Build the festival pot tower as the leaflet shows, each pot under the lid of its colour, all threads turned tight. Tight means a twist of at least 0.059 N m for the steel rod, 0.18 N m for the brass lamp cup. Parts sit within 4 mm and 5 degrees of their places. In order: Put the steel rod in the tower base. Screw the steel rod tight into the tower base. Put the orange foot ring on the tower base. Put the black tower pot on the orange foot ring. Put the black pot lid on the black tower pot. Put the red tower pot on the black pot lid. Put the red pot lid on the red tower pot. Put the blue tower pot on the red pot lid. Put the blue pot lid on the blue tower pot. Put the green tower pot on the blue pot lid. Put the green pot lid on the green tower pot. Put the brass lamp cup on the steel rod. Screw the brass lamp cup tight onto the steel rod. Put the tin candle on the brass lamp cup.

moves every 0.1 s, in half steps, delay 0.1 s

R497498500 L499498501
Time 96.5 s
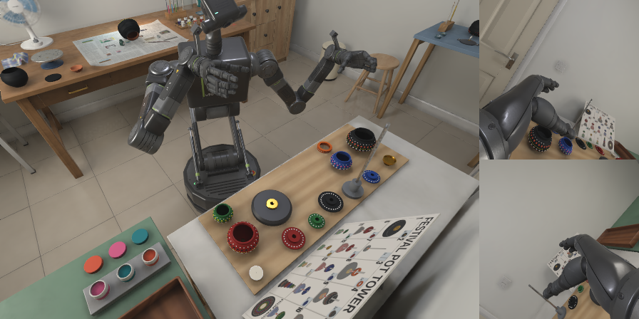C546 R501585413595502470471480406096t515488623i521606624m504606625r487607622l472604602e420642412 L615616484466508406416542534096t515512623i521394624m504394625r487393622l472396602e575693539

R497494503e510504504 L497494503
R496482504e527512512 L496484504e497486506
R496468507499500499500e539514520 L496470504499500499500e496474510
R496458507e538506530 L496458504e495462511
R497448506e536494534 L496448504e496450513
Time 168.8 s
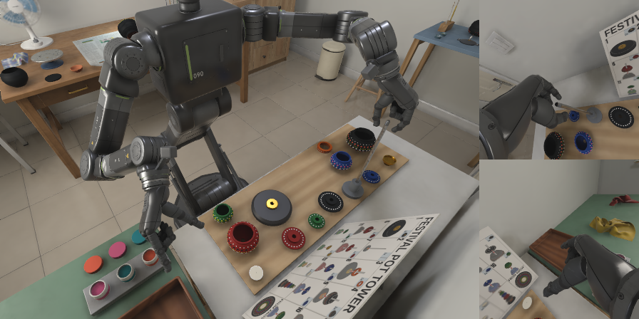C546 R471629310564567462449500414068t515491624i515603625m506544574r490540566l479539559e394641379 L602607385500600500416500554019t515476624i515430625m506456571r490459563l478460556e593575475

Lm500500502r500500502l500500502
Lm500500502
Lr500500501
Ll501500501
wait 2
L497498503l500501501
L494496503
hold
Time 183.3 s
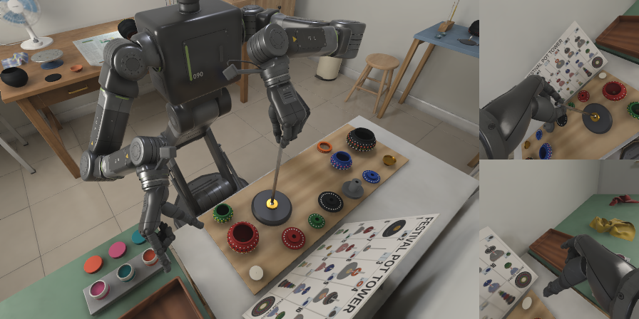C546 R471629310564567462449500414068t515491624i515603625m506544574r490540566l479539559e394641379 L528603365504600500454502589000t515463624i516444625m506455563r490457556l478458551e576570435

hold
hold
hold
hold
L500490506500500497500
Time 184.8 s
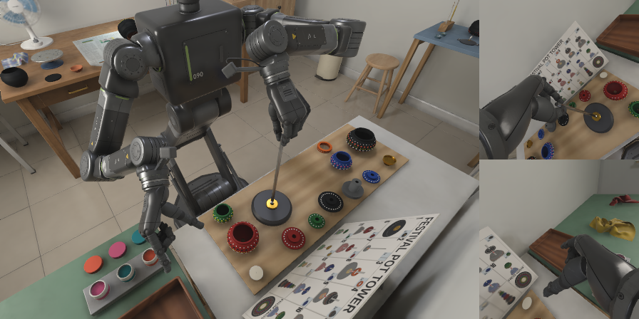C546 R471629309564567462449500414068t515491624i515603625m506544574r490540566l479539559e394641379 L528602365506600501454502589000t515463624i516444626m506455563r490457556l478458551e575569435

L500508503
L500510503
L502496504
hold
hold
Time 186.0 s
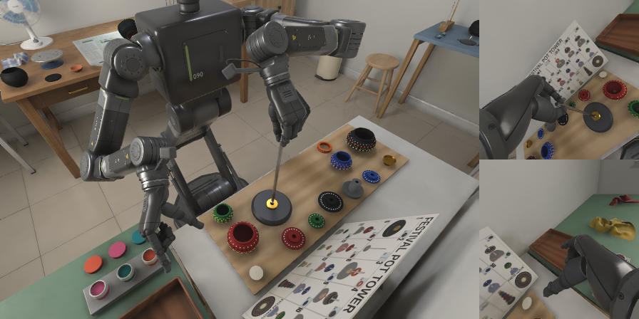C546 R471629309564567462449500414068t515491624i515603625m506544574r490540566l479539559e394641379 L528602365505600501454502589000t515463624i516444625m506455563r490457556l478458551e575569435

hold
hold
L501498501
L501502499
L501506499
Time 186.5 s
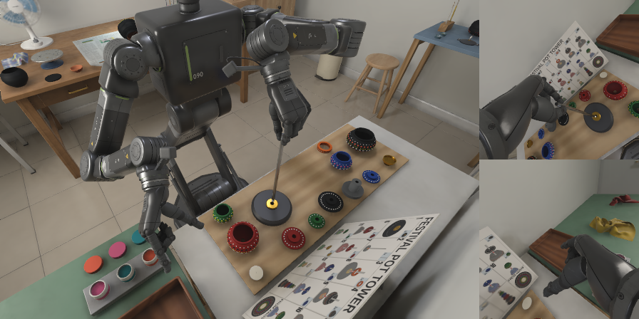C546 R471629309564567462449500414068t515491624i515603625m506544574r490540566l479539559e394641379 L528601365505600501454502589000t515463624i516444625m506455563r490457556l478458551e575568435

L500508500
L500508503
L502508504
L502508504
L500508503
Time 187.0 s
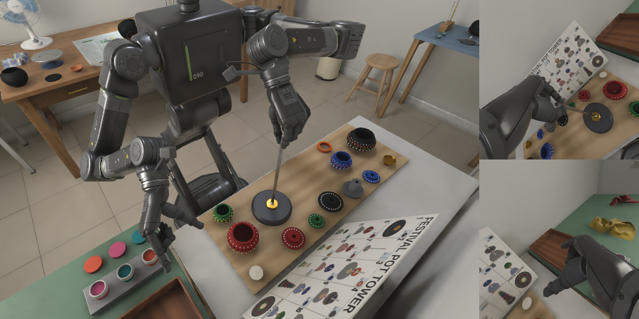C546 R471629309564567462449500414068t515491624i515603625m506544574r490540566l479539559e394641379 L528604364505600501454502589000t515463624i516444625m506455563r490457556l478458551e575570435

L500506503
hold
L503496503
hold
hold
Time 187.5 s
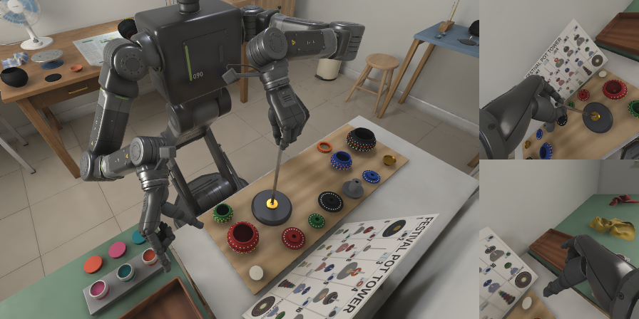C546 R471629309564567462449500414068t515491624i515603625m506544574r490540566l479539559e394641379 L528605364505600501454502589000t516464625i516445625m506455563r490457556l478458551e576571435

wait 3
L503498500499500504500
L504498501499500507500
L503498503497500509500
L503498503499500507500
hold
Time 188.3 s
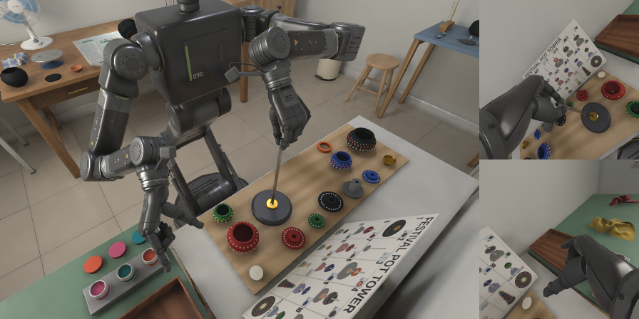C546 R471629310564567462449500414068t515491624i515603625m506544574r490540566l479539559e394641379 L528605364501600500454501589000t516464625i516445625m506455563r490457556l478458551e577572436

hold
Lt501488496m500500501
Lt500500499i500500499m500500502r500500501l500500501
Lt500505500i500495500r500501502l500501502
Lm500500503r500501503
Lt501503500l501501502
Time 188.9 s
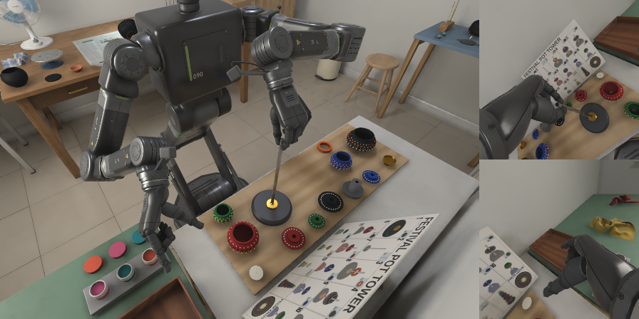C546 R471629309564567462449500414068t515491624i515603625m506544574r490540566l479539559e394641379 L528605364500600500454500589002t516466624i516444625m506455564r490457557l478458552e577572436

Lm500501502r500500502l501500502
Lm500500502
Lt501496500i500503500r500500502
Lt501490498i501510498l500500501
Lt501483497i502516496m500500501
Lt497484496i502516495
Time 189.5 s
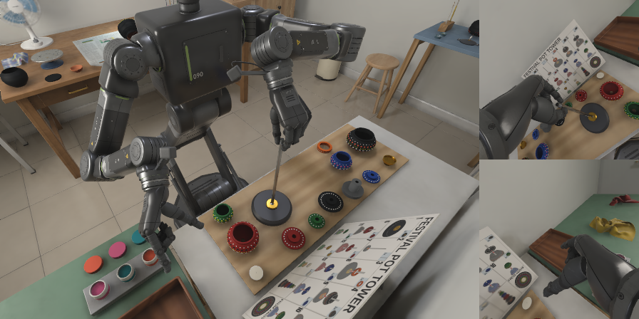C546 R471629309564567462449500414068t515491624i515603625m506544574r490540566l479539559e394641379 L528605364500600500454500589002t517466624i516443625m506455568r490458561l479459555e577572436

hold
L503498503t498485495i503515494
Lt499484495m500500501r500500501
Ll500500501
Lt500483495
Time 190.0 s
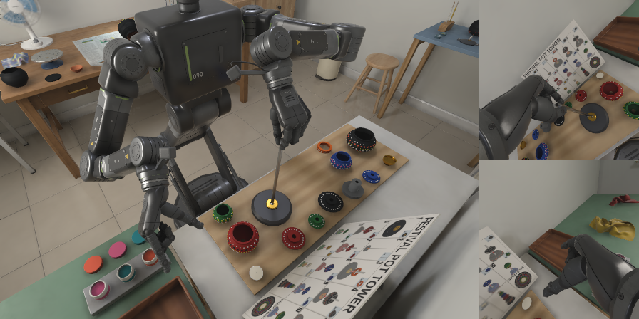C546 R471629309564567462449500414068t515491624i515603625m506544574r490540566l479539559e394641379 L528605364500600500454500589000t515464625i518446625m506455569r490458561l478459555e577572436

Lt500483495
Li502515495
Lt501483496
Lt493497500i504502500
Lt492499499i503498500
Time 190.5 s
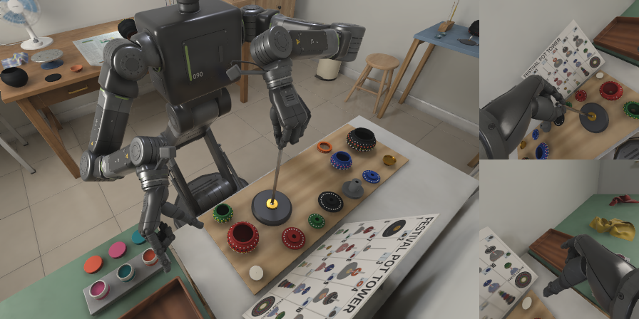C546 R471629310564567462449500414068t515491624i515603625m506544574r490540566l479539559e394641379 L528605365500600500454500589000t514463625i522449625m506455569r490458562l478459556e577572436

Lt492502499i505494501
Lt496501499i503494501
Lt502504500i499494500
Lt508505500i493494500
Lt510505500i490496500
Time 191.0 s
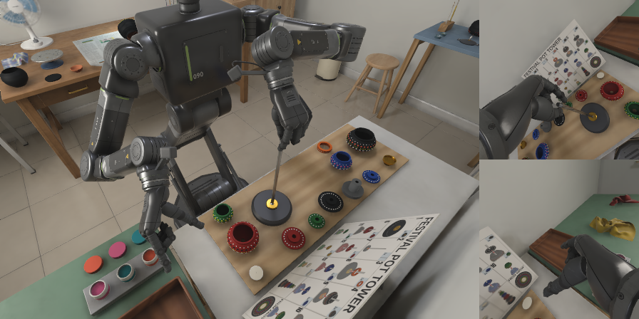C546 R471629309564567462449500414068t515491624i515603625m506544574r490540566l479539559e394641379 L528605364500600500454500589000t506464625i525444625m506455569r490458562l478459556e577572437

Lt509501500i493499500
Lt505494499i497506499
Lt502486497i501514497
Lt501483495i502517495
Lt497485496i502515495
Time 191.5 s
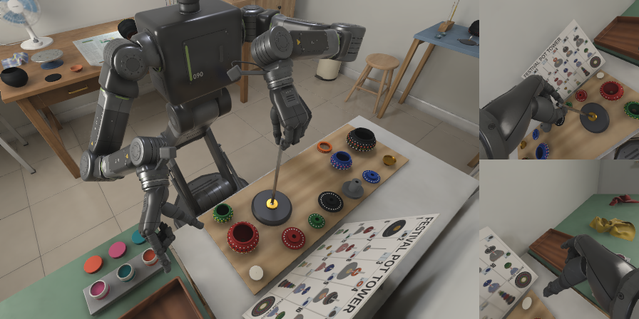C546 R471629309564567462449500414068t515491624i515603625m506544574r490540566l479539559e394641379 L528605364500600500454500589001t516465625i516444625m506455569r490458562l478459556e577572436

Lt498485495i503515494
Lt498484495
hold
Lt500483495
Lt501482495
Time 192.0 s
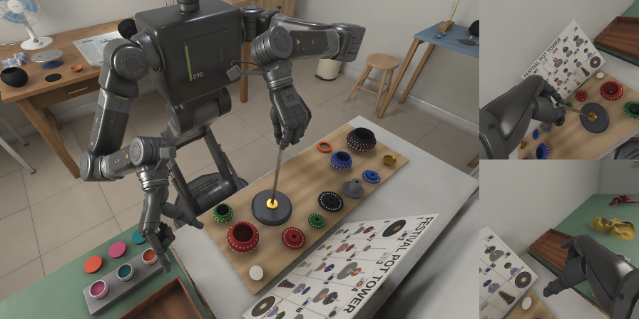C546 R471629309564567462449500414068t515491624i515603625m506544574r490540566l479539559e394641379 L528605364500600500454500589000t514465625i517446625m506455569r490458562l478459556e577572436

Li502515495
Lt502482496
Li502515495
Lt503488497i502509496
Lt498494498i503504498
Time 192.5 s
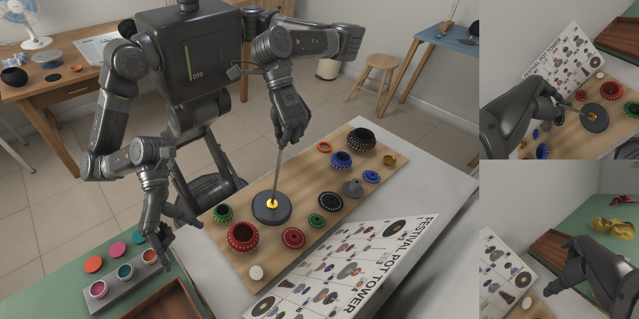C546 R471629310564567462449500414068t515491624i515603625m506544574r490540566l479539559e394641379 L528605364500600500454500589000t512463626i520447626m506455569r490458562l478459556e577572436

Lt493500499i504498499
R501498501 Lt493501499i503497500
Lt498503499i500495500
Lt505505500i495494501
Lt509505500i491495500
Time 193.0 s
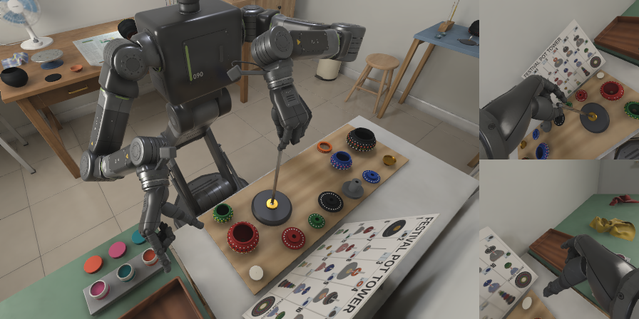C546 R471629309564567462449500414068t515491624i515603625m506544574r490540566l479539559e394641379 L528605364500600500454500589000t505464625i526445625m506455569r490458562l478459556e577572436

Lt499500500i501500500
Lt499499500i501500500m500501501r500501501l500501501
Lt502500500i497498500m500501504r500500502l501502503
Lt506501500m500501504
Lt505502500i495497500r500500502l501501503
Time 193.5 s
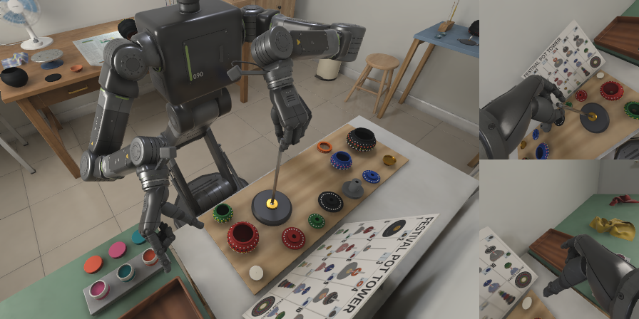C546 R471629309564567462449500414068t515491624i515603625m506544574r490540566l479539559e394641379 L528605364500600500454500589003t510466625i521441626m506456571r490458563l478460557e577572436

Lt503507500i497493500m500500502l500500501
Li498493500
Lr500501501
hold
hold
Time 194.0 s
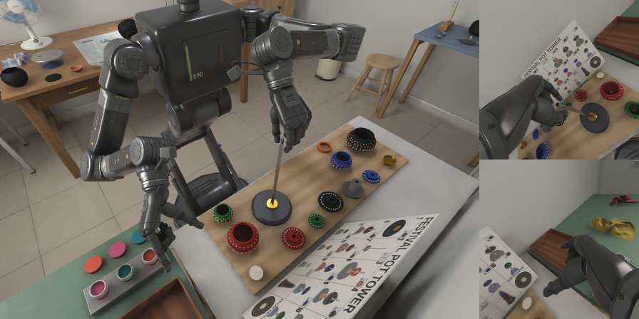C546 R471629309564567462449500414068t515491624i515603625m506544574r490540566l479539559e394641379 L528605364500600500454500589015t515474625i515432625m506456575r490459566l479461559e577572436

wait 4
L499502504
L496504507
hold
hold
hold
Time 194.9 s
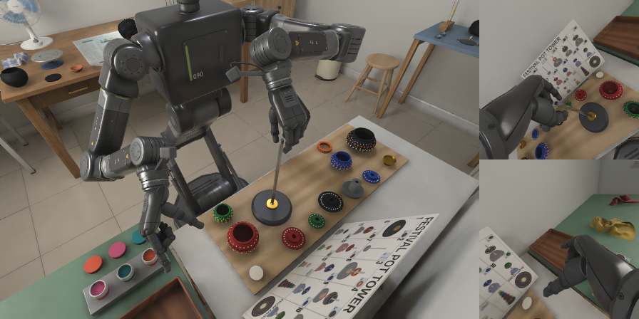C546 R471629309564567462449500414068t515491624i515603625m506544574r490540566l479539559e394641379 L527606365500600500454500589015t515474625i515432625m506456575r490459566l479461559e577573436

Lt500495500i500503500
Lt500493500i500505500
Li500505500
Lt500494500i501506500
Lt500495500i501506500
Lt500495500i501506500
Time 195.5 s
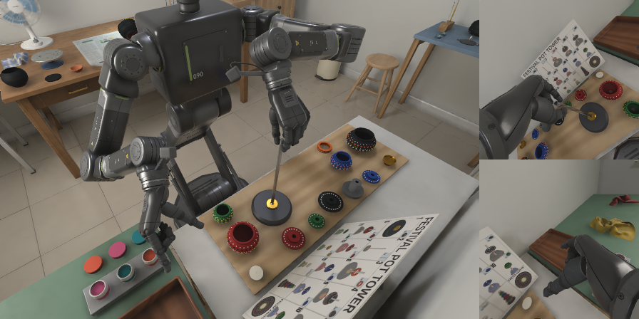C546 R471629309564567462449500414068t515491624i515603625m506544574r490540566l479539559e394641379 L527606365500600500454500589004t515466625i516439626m506456575r490459566l479461559e577573436

Lt499494500i500506500
Lt500494500i500501500
Lt500496498i500505498m500500499
Lt501491496i502510496m500500497r500500498l500500498
Lt501487494i502515494r500500497l501500497
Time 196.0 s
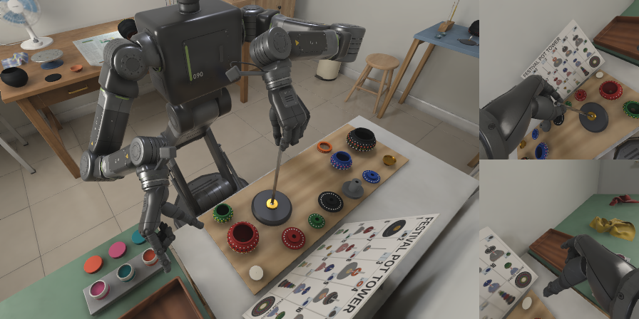C546 R471629309564567462449500414068t515491624i515603625m506544574r490540566l479539559e394641379 L527606365500600500454500589000t515463625i516442626m506456574r490459566l479461559e577572436

Li502514495m500500497
Lm500500497r500500497l501499497
Lm500500497r500500497
Lm500500497l500500498
Lm500500497r500500497l500500498
hold
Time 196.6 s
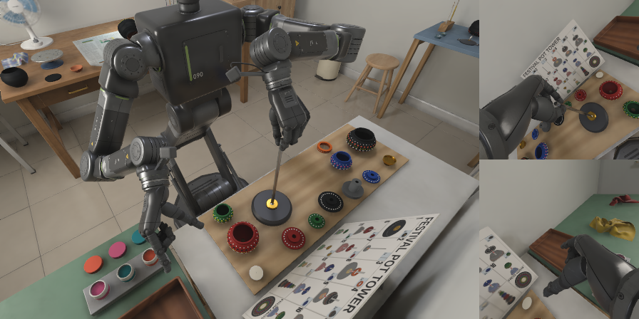C546 R471629309564567462449500414068t515491624i515603625m506544574r490540566l479539559e394641379 L527606365500600500454500589000t515462624i516443625m507456568r491459560l479461554e577573436

Lm500500497r499499497l500499498
hold
Lm500500497l500499498
Lm500500497r500499498
hold
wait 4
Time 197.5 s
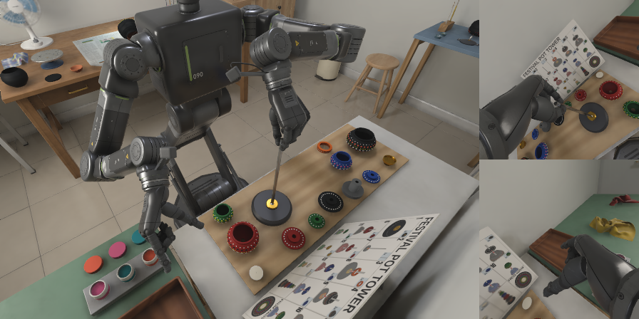C546 R471629309564567462449500414068t515491624i515603625m506544574r490540566l479539559e394641379 L527606365500600500454500589000t515462624i516443625m507456563r490458556l478459551e577573436

Lt501493498i501506498m500500501r500500501l500500501
Lt500504500i500496500m500500502r500501502l500501502
Lt500505500i500495500m500500503r500501503
Lm500500503l501501502
Lr500500502l501500502
Lt501501500m500500502
Lt501499500i499501500r500500501
Lt501493499i500507499m500500502r500500501l500500501
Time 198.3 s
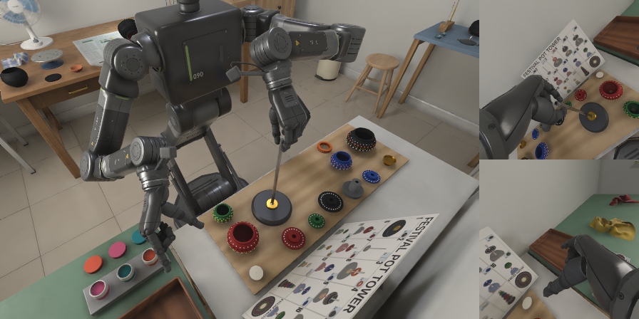C546 R471629309564567462449500414068t515491624i515603625m506544574r490540566l479539559e394641379 L527606365500600500454500589005t515467624i516438625m507456567r490459560l479460554e577573436

Lt501486497i502514497
Lt501483495i503517495r500500501l500500501
Lt498485496i503516495
hold
Lt498485495m500500501r500500501
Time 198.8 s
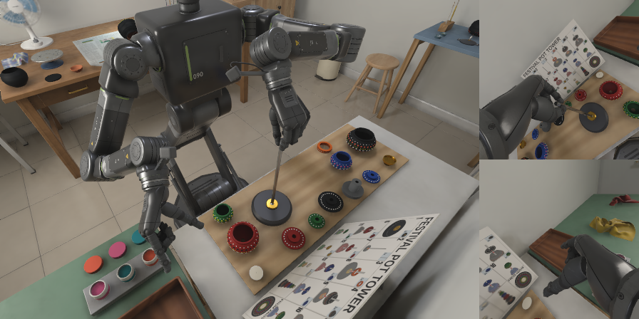C546 R471629309564567462449500414068t515491624i515603625m506544574r490540566l479539559e394641379 L527606365500600500454500589000t515462624i517443625m507456569r490459561l478460555e577573436

Li502515494
Lt500484495
Li502515494l501500501
Li502515495
Lt502483496i502515495
